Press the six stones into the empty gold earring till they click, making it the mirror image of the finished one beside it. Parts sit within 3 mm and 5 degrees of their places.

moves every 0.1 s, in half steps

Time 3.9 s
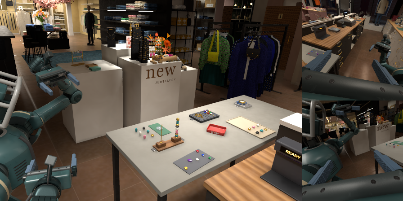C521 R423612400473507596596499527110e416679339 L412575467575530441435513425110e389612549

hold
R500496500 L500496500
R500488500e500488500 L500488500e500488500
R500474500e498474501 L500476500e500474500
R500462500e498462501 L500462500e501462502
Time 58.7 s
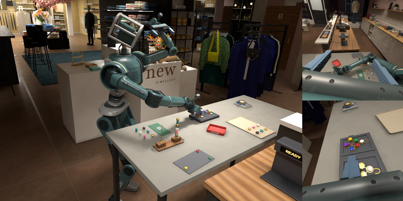C521 R594665617569555547557500418000e505612540 L524534639538530412407513465110e544571722

hold
hold
R494540495495500510500
R497528497496500508500
R499514498499500503500
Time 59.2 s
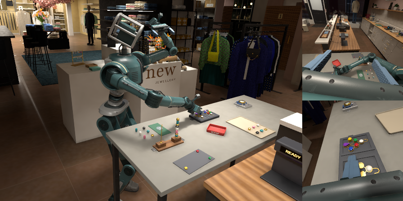C521 R594665616569555547557500418000e505612540 L524534639537530412407513465110e544571722

R500504500500500500500
R500502500
hold
hold
hold
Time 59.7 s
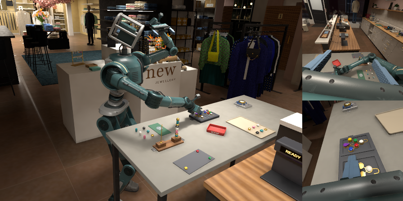C521 R594665616569555547557500418000e505612539 L525534639537530412407513465110e544570722

R500488500
R497476499
R495466485501504502500
R489464464499506503524e484472469
R480464437499510503500e470466453
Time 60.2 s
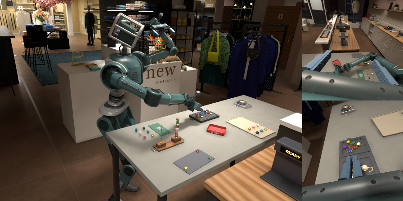C521 R593657611569556545554500416008e503608536 L525534639537530412407513465110e544570722

R472468419497514503500
R466470406497518505500
R467466401498520507500
R466468400498520507500e444466448
R466466400498522507500e441466452
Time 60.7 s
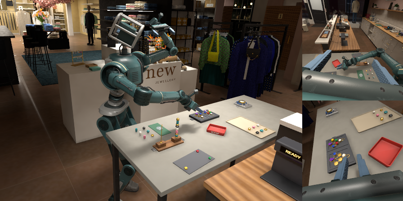C521 R584649586573561531539500408024e490601521 L525534639537530412407513465110e544570722

R466466398498524507500e441470458
R466466398498524507500e437474461
R466466400498524507500e439474467
R466468400498526507500e440476471
R466468398498528507500
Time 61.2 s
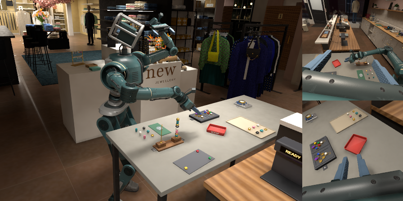C521 R576641562575565515519500402024e473593511 L525534639537530412407513465110e544570722

R466468398498528507500
R465472396499528504500
R464478394499528504500
R464488392499528504500e446492490
R466494391499528504500e449494491
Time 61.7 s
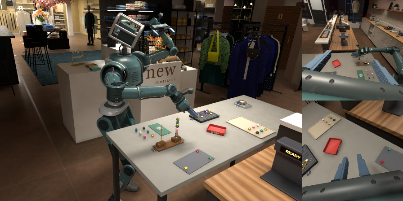C521 R565634531572569494492500400024e457591506 L525534639537530412407513465110e544570722

R464500392501528504500e448496493
R462500392501528504500
R462500392501528502500
R461504395501526502500
R462524401501524502500
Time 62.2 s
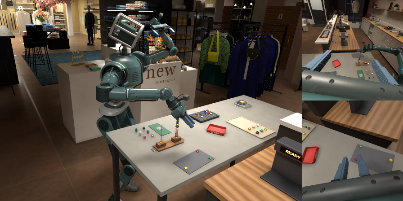C521 R556634506568570479470501405024e444591505 L525534639537530412407513465110e544571722

R465546408500522500500
R468566418498520501500
R470574424498518501500
R471578427500516500500
R471578429500516500500
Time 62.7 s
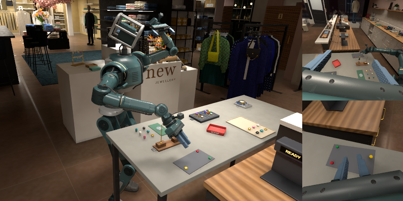C521 R547653482562571466452500412024e439595505 L525534639537530412407513465110e544571722

R476572432500514500500
R483564438500512500500
R490552449500508500500
R496536461500504500500e521504500
R498516480
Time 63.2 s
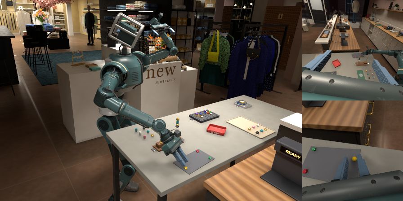C521 R544666469559571462446500416024e443598505 L525534639537530412407513465110e544570722

R500504494
hold
hold
R507506496500502500500
R512512492
R513516494
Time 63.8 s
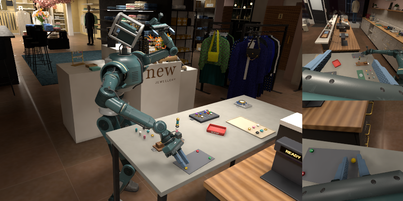C521 R545668468559571461445500417024e445598505 L525534639537530412407513465110e544570722

R507516496
R503512497
hold
R501502502
R501500502500500500487
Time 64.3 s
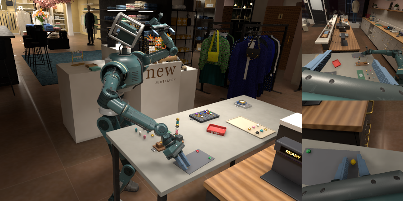C521 R546670467559571461445500417024e447599505 L525534639537530412407513465110e544570722

R500500500
hold
hold
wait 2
R500488500
R501476502
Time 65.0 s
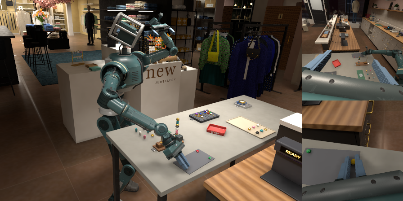C521 R546670467559571461445500417013e447599505 L525534639537530412407513465110e544570722

R504462513500498500500
R507452527
R511442547501494502500
R517432566501492502500
R518426576501490502500
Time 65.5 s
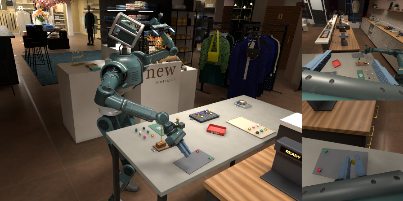C521 R548656476560571464448500415013e443596505 L525534639537530412407513465110e544570722

R519424580501488502500
R521428581501488504500
R523432587501488504500e515480500 Le498500501
R526442595503486501500e519480500
R525458599503484501500
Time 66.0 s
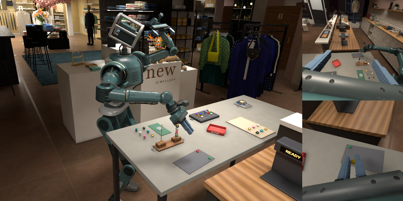C521 R554638499562573471458500409013e445591505 L525534639537530412407513465110e544570722

R525478607501482504500
R527492611501480504500
R529498612501480502500
R529500611500480500500e553492508
R527502611500480500500e558492511
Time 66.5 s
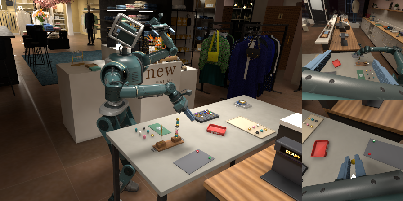C521 R560635525564574481472500404013e456590506 L525534639537530412407513465110e544570722

R527502611500480500500e559494513
R527508611502480499500e562496516
R526518609500480500500e568500523
R525528607500480500500e566510523
R522540604500482500500e568516529
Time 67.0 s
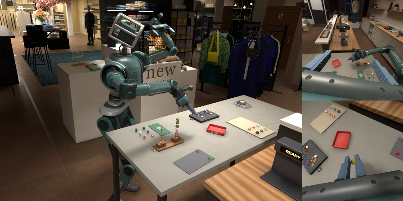C521 R568638556567574494492499400013e473590511 L525534639537530412407513465110e544570722

R521546600501482497500e567520533
R521548600501482497500e566522536
R519548601501484497500
R519548601501484497500
R519548601501486496500
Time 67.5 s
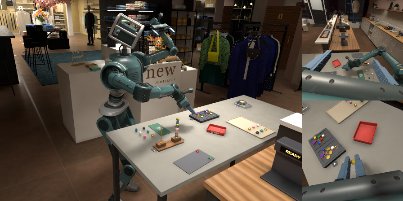C521 R573649581568573504505500400013e491596521 L525534639537530412407513465110e544571722

R521546600499486496500e559532555
R523544593499488498500e557526560
R526538582501490497500e547526556
R520532565501492497500
R515522548
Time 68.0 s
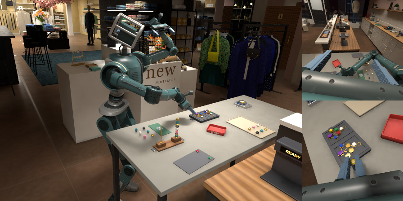C521 R579661606569571512517500401013e504604536 L525534639537530412407513465110e544571722

R508510525
hold
hold
R500500500500498500500
R500500500
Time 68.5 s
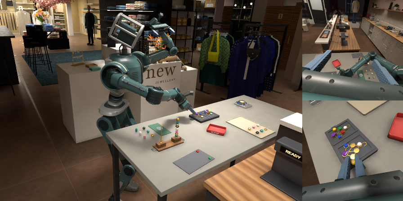C521 R580663609569571513518500402013e506606538 L525534639537530412407513465110e544570722

hold
hold
hold
R511500503
R522502504
R525506505
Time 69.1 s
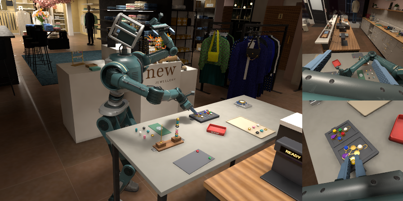C521 R583663610569571513518500402013e507606539 L525534639537530412407513465110e544570722

R520508504500500500493
R511508503500500500493
R504508501500500500494
R500510500
R500510500
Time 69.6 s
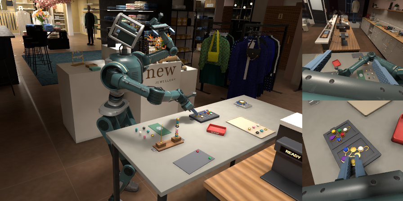C521 R585665610569571513518500402012e507607541 L525534639537530412407513465110e544570722

R500510500
R499510498
R497510499
hold
hold
R499506498
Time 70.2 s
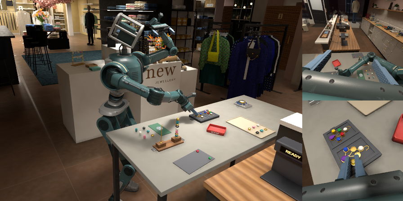C521 R585666610570570513518500402012e507608541 L524534639537530412407513465110e544570722

R500502500501500502510
R500500500501500502505
R502500499
hold
hold
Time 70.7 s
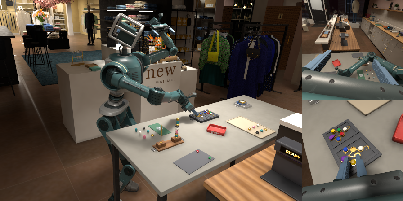C521 R585666610569571513518500402017e507608541 L525534639537530412407513465110e544571722

hold
R498488501e502486499
R498478501
R497482499
R497496499500500500483
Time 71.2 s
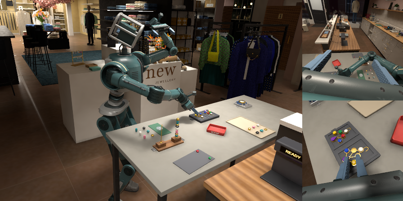C521 R585663610569571513518500402016e507606541 L525534639537530412407513465110e544570722

hold
R500502500
R500504500
R500506500
R500506500
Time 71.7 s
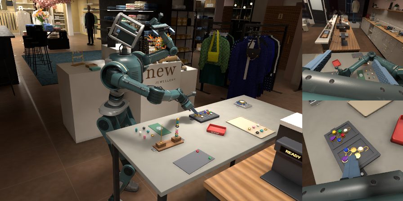C521 R585664610569571513518500402000e507606541 L525534639537530412407513465110e544570722

R500506500
R500510500
R497514499499502503500
R497524497497502505500
R496532495498500507500
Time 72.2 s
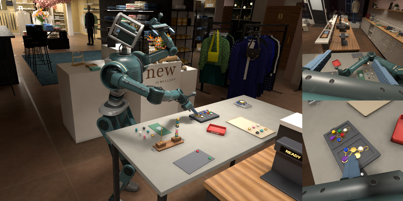C521 R585665610570571512518500402000e507607541 L524534639537530412407513465110e544570722

R494540494499500509500
R494544494
R494546494497502509500
hold
hold
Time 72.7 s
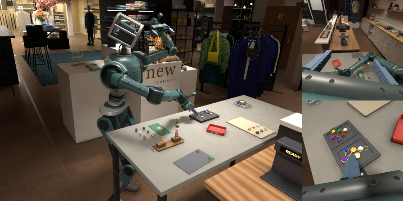C521 R585665610570571512518499402000e507607541 L524534639538530412407513465110e544570723

R496534495499500509500
R497524497500500506500
R499512498501500504500
R499504498500502500500e503494501
R500502500e503492501
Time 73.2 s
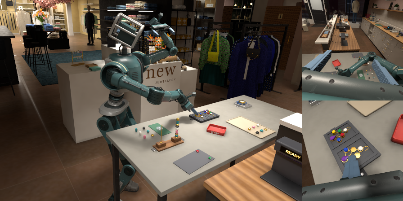C521 R585665610570570513518500402000e507607541 L525534639537530412407513465110e544571722

hold
R500502500
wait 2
R500488500
R501474496
R498464480500498500500
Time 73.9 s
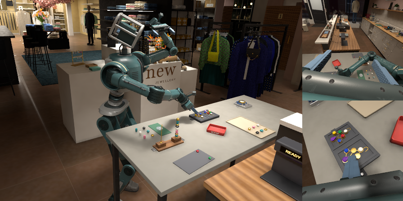C521 R585662610570570512518500402000e507605541 L525534639537530412407513465110e544570722

R492464461500498500524
R487462433502496499500
R483462413501494497500e444464428
R481462399501494497500
R480462397501492497500
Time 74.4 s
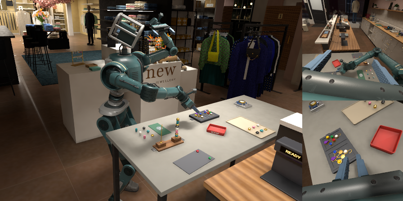C521 R581652592570570516522500402024e496597526 L525534639537530412407513465110e544570722

R480462395501492496500
R480462395501492496500
R480462395501492496500e420468454 Le500500500
R482462397501492496500e423468461
R482462397501492496500e423474468
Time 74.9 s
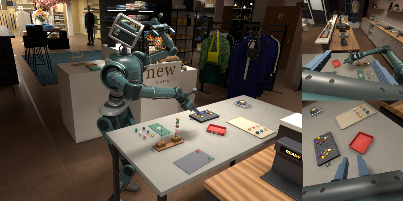C521 R576642564571567522529500404024e475590512 L525534639537530412407513465110e544570722

R480462395500490494500e426486473
R477462394502490493500
R477462394502490493500
R478470396502492493500
R477468394502492493500
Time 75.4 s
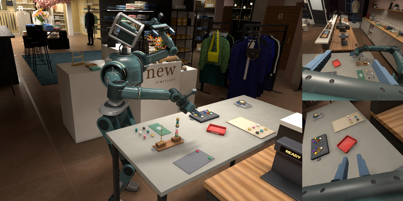C521 R570633537573562529537500407024e457589506 L525534639537530412407513465110e544570723

R475480395502490493500
R476496398502490493500
R482540417500492494500
R488580441
R491604457501496497500
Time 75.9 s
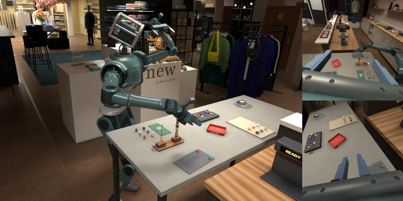C521 R565638514574558535543500410024e450595505 L525534639537530412407513465110e544570723

R492606461501496496500
R494602462
R496592468499498498500
R502574479
R507554487499498498500
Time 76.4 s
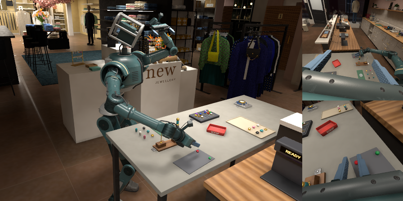C521 R564663505574556538545500411024e455607507 L525534639537530412407513465110e544570723

R506528494
hold
hold
hold
hold
R506508505
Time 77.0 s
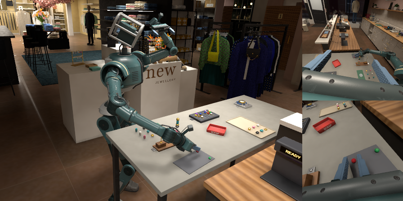C521 R564666504574555538546500411024e457609508 L525534639537530412407513465110e544570723

R513516507e516502503
R513518507
R509514503
R503510503
R503506501
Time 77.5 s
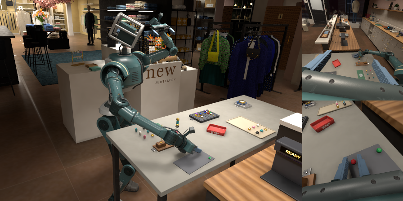C521 R567670505574555538546500411024e460610509 L525534639537530412407513465110e544570722

hold
hold
hold
R500500500500500500487
hold
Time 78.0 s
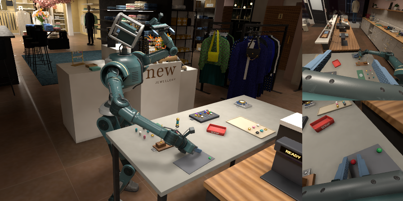C521 R567670506574555538546500411023e461611509 L525534639537530412407513465110e544570722

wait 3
R500500500500500500497
hold
hold
R500490500
R499476503
R500458506
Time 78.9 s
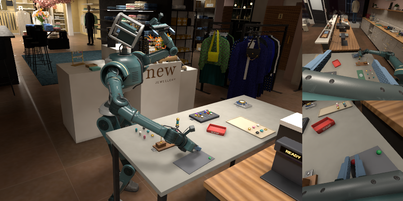C521 R567667506574555538546500411013e460609509 L525534639537530412407513465110e544570722

R502446512
R505426523501498502500
R509412535501496502500
R509402543500494500500
R510400545500494500500
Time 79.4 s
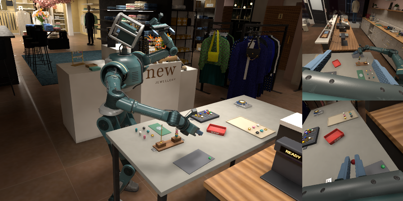C521 R569645514573556540548500412013e456600506 L525534639537530412407513465110e544570722

R510400545501494502500
R512406551501494502500
R516440570500490500500e515472502 Le499500498
R521478594498488501500
R525510607499488503500
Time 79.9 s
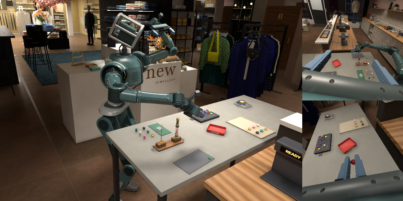C521 R572630529569557544554500416013e459592506 L525534639537530412407513465110e544571722

R526522609501488502500
R525530607500486500500
R525530605500486500500
R524530608500486500500
R523530606500488500500e560500523
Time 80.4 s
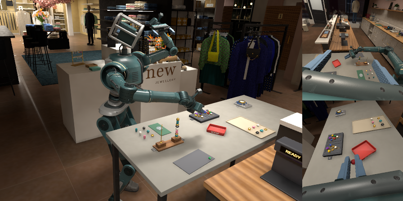C521 R579637560562558553565500424013e472594510 L525534639537530412407513465110e544570722

R522532604502488499500e561498527
R522532604502488499500e563506533
R522540602501488497500
R522548598501488497500
R521558592502490499500
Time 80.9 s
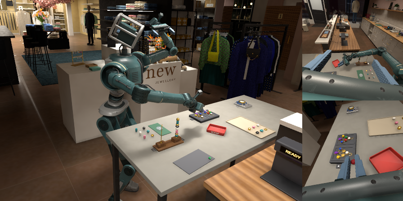C521 R585648587557556560573500431013e488597519 L525534639537530412407513465110e544571722

R519562588500492500500
R520560582499492498500
R519552574501492497500
R516540558
R513528542
